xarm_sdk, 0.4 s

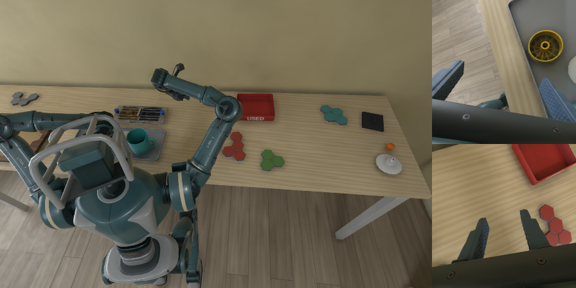R 468 -282 218, 30 -49 -82, -46 -83 33, 46. L 300 164 168, 12 60 -79, 70 -62 -36, 110. Base. Camera -334 -321 954, 58 -4 -81, -13 -99 -5
right.set_servo_cartesian([468.4, -281.5, 218.5, 157.9, -27.9, -18.1])
right.set_gripper_position(358)
left.set_servo_cartesian([299.6, 163.7, 168.0, -155.6, -29.4, 35.8])
left.set_gripper_position(850)
base.move(0.0, 0.0, 0.0)

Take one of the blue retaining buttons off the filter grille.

right.set_servo_cartesian([467.1, -281.3, 219.4, 157.9, -28.1, -18.1])
left.set_servo_cartesian([298.7, 163.9, 168.3, -155.7, -29.5, 35.8])
base.move(23.4, 1.4, 1.2)
